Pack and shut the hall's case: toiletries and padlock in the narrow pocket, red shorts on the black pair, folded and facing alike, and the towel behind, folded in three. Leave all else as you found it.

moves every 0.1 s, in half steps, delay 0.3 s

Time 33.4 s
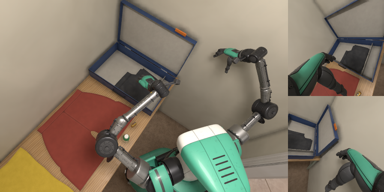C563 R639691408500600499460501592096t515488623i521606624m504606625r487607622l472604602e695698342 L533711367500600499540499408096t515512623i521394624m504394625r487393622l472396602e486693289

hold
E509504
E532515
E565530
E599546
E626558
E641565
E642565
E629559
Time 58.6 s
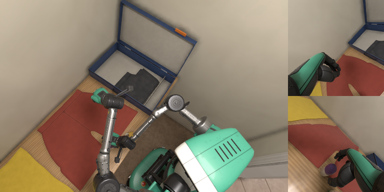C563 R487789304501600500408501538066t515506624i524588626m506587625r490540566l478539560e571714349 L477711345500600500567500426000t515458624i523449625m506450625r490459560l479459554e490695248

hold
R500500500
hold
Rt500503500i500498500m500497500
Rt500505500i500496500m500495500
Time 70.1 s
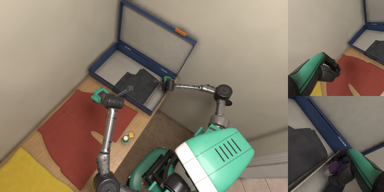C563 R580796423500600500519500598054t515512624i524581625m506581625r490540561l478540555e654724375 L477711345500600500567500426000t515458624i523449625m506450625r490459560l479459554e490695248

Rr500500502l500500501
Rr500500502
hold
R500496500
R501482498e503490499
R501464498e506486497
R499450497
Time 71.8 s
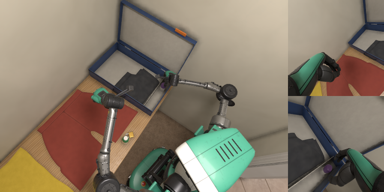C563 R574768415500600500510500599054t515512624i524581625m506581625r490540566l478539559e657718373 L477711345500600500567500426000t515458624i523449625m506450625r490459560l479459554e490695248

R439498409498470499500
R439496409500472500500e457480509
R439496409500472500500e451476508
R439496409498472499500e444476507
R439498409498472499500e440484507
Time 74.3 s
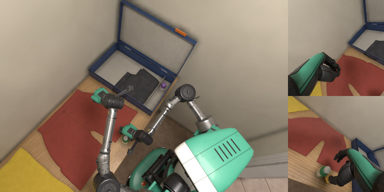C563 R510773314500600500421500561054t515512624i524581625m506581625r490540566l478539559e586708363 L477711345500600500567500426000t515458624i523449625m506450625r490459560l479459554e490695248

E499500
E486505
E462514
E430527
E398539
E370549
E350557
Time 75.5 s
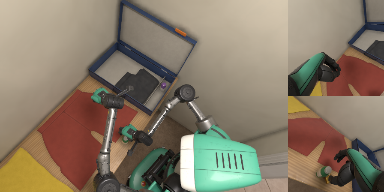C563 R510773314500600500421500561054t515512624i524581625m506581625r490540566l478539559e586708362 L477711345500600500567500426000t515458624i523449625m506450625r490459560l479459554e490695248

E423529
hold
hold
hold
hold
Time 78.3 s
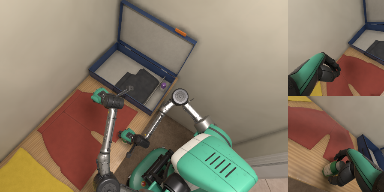C563 R510796314500600500421500561054t515512624i524581625m506581626r490540566l478539559e581718361 L477711345500600500567500426000t515458624i523449625m506450625r490459560l479459554e490695248

Rt500504500i500495500m500495500
Rt500504500i500495500m500495500
Rt500504500i500495500m500499500
Rt500499500i500498500
Rt500511498i499496499m500494498r500500499l500500499
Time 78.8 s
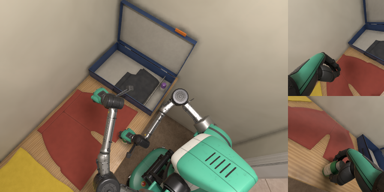C563 R510796314500600500421500561041t515518625i524573625m506574626r490540566l478539559e581718361 L477711345500600500567500426000t515458624i523449625m506450625r490459560l479459554e490695248

Rt501522495i498491498m500489496r500500497l501500497
Rt502523495i499491498
Rt502520496i499491498r500500497
Rt502521496i499489498m499489497r500500497l501501497
Rt502521495
Rt502522495m500488497r500500497
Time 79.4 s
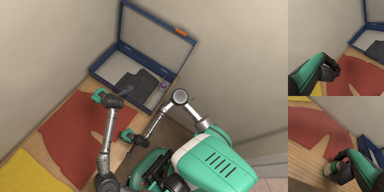C563 R510796314500600500421500561037t515520624i524571625m506572625r490540563l479539557e581718361 L477711345500600500567500426000t515458624i523449625m506450625r490459560l479459554e490695248

R500496500t502523494r500501497l500500498
R500486500l500500498
R501474498i498489497r500501498l500500498
R501468498i498488497r500501498l500501498
R500468500
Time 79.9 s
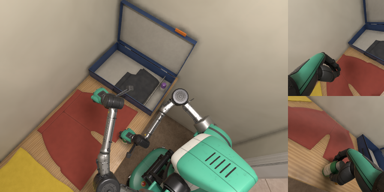C563 R510796314500600500421500561037t515520624i524571626m507572626r490540559l479540553e581718361 L477711345500600500567500426000t515458624i523449625m506450625r490459560l479459554e490695248

R500478500t502527493i499487496m499486495r499501499
Rt502529492i498486496m499485495r499501499l500501499
Rr499502499
hold
R500496500
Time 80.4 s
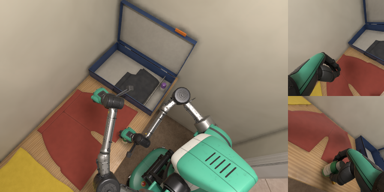C563 R510789314500600500421500561036t515520624i524570625m506572626r490541557l479541551e583715362 L477711345500600500567500426000t515458624i523449625m506450625r490459560l479459554e490695248

R503484502
R505468506500502500500
R506454509e515472506
R508446510500504500500e515468503
R508436510500504500500e520468506
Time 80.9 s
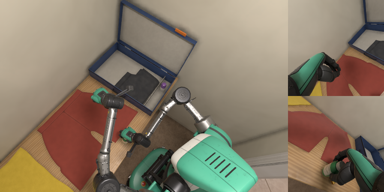C563 R510788314500600500421500561036t515520624i523570625m506571626r490543556l478542550e583715362 L477711345500600500567500426000t515458624i523449625m506450625r490459560l479459554e490695248

R510432514500506500500e523472509
R516432523500508500500e529468510
R524440536500512500500
R536460554500518500500
R546478571500524500500
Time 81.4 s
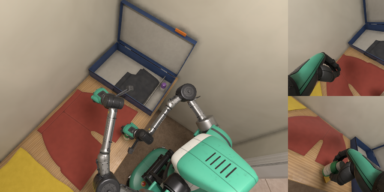C563 R512772318500600500423500564036t515520624i523570625m506571626r490543556l478542550e588708364 L477711345500600500567500426000t515458624i523449625m506450625r490459560l479459554e490695248

R552492580500528500500e561496528
R555496582501530498500e564498527
R555496582501530498500e565504525
R554494583500530500500e567504522 Le499504502
R554496583500530500500e568504518
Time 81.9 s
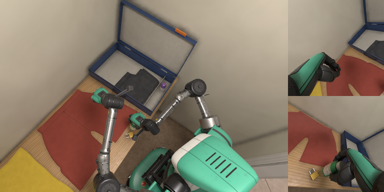C563 R522765334499600500437500578036t515520624i523570625m506571626r490543556l478542550e601704370 L477711345500600500567500426000t515458624i523449625m506450625r490459560l479459554e490695248

R554496583501530498500e567504515
R554496583501530498500
R555494582500530500500
R555494582500530500500
R555496582500530500500
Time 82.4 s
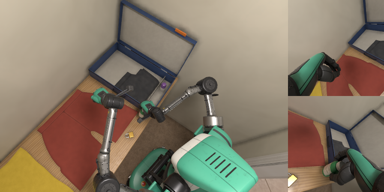C563 R536765356500600500460500592036t515520624i523570625m506571626r490543556l478542550e619705375 L477711345500600500568500426000t515458624i523449625m506450625r490459560l479459554e490696248

R555498582501530498500e552510499
R553496582501530498500e550510498
R553494582500530500500e547510496
R555498582500530500500e545510495
R554496583500528500500
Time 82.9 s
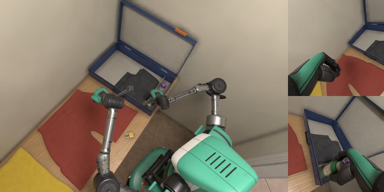C563 R550764377500600500486500599036t515520624i523570625m506571626r490543556l478542550e635709377 L477711345500600500567500426000t515458624i523449625m506450625r490459560l479459554e490695248

R552502580501526498500
R547520569501522498500
R538536558502518501500
R525552541502512501500
R516558526
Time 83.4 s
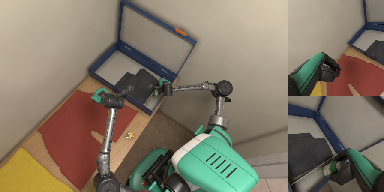C563 R564764398500600500511500599036t515520624i523570625m506571626r490543556l478542550e646712376 L477711345500600500567500426000t515458624i523449625m506450625r490459560l479459554e490695248

R509562511501502498500
R504558505
R500552500e491508503
R498546499e491504503
R498536499
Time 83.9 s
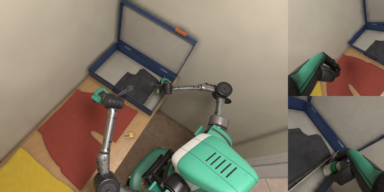C563 R569779406500600500518500598036t515520624i523570625m506571626r490543556l478542550e650718376 L477711345500600500567500426000t515458624i523449625m506450625r490459560l479459554e490695248

R500528500
R501514498
R501506498
Rt501529492
hold
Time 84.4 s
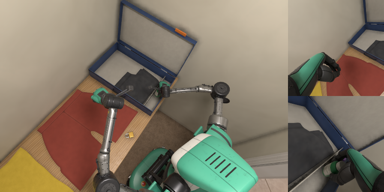C563 R569789407501600500518500598036t515520624i523570625m506571626r489543556l478542550e648720377 L477711345500600500567500426000t515458624i523449625m506450625r490459560l479459554e490695248

hold
hold
R500504500
R500512500
R501518498
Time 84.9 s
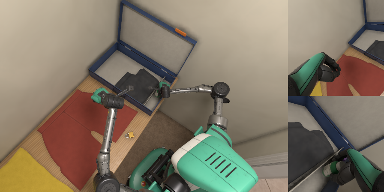C563 R569789407500600500518500598036t514520624i523570625m506571626r490543556l478542550e648720377 L477711345500600500567500426000t515458624i523449625m506450625r490459560l479459554e490695248

R501518498
R500516500
R500512500
hold
hold
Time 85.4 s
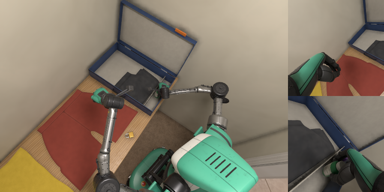C563 R569793406500600500518500598036t514520624i523570625m506571626r490543556l478542550e647721377 L477711345500600500567500426000t515458624i523449625m506450625r490459560l479459554e490695248

hold
R500502500t501515497i500493499m500493498
Rt501500500i500499500m500499500
Rt500499500i500501500m500501500
Rt500499500i499502500m500502500
Rt500499500i500502500m500502500
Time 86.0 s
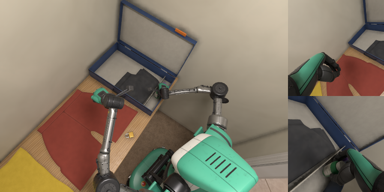C563 R569794407500600500518500598036t514520624i524570625m506571626r490543556l478542550e647721377 L477711345500600500567500426000t515458624i523449625m506450625r490459560l479459554e490695248

Rt500498500i500503500m500503500
Rt500493500i500508500m500507500r500499504l500499503
Rt500495500
Rt500497500r500498507l501498506
Rr500500504l500499503
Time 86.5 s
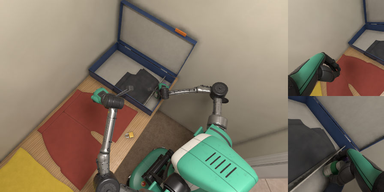C563 R569795406500600500518500598042t515517625i524573625m506575626r490543556l478542550e647721377 L477711345500600500567500426000t515458624i523449625m506450625r490459560l479459554e490695248

Rr500501503
Rt501501500r500500502l500500502
Rr500500502
hold
Rr500499501l501500502
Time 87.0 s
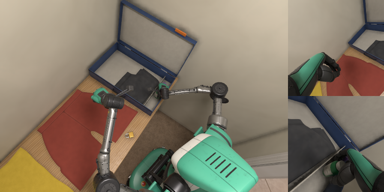C563 R569795407500600500518500598054t514512625i523580625m506581626r490542563l478540556e647721377 L477711345500600500567500426000t515458624i523449625m506450625r490459560l479459554e490695248

R501488498
R501470498r500499501
R500448500r500499501
R500432500
R501414498e513474495
R501402498e511470495
R497398501500496500500e507472493
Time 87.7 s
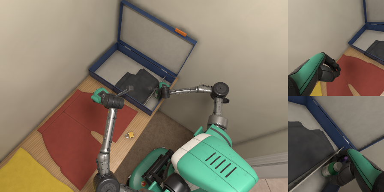C563 R569789406500600500518500598053t515513625i523580625m506581626r490540566l479540559e648720377 L477711345500600500567500426000t515458624i523449625m506450625r490459560l479459554e490695248

R492406502500490500500
R483420503500480500500
R475438505498470499500
R468450507498464499500
R465454508500462500500
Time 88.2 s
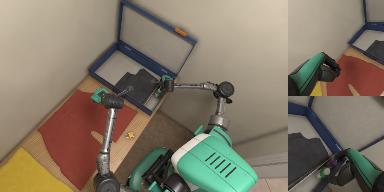C563 R568766407500600501515499599053t515513625i523581625m506581626r490540566l479540559e651714375 L477711344500600500567500426000t515458624i523449625m506450625r490459560l479459554e490696248

R465456505502460501500
R465456505502460501500
R467456506500460500500
R465456508500460500500e494484498
R465454508502460501500
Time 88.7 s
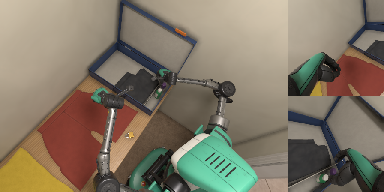C563 R560752408500600500484500599053t515513625i523581625m506581626r490540566l479540559e650711375 L477711345500600500567500426000t515458624i523449625m506450625r490459560l479459554e490696248

R467454506502462501500
R468458505500462500500
R469462506500466500500
R474466506500470500500
R479470505500474500500
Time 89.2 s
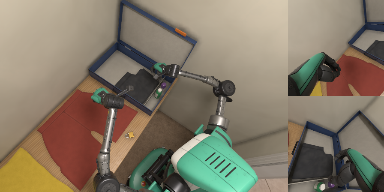C563 R551741410500600500451500587053t515513625i523581625m506581626r490540566l479540559e647708375 L477711345500600500567500426000t515458624i523449625m506450625r490459560l479459554e490696248

R483474503501478503500
R486480503501484503500
R492486502500490500500
R496494499500494500500
hold
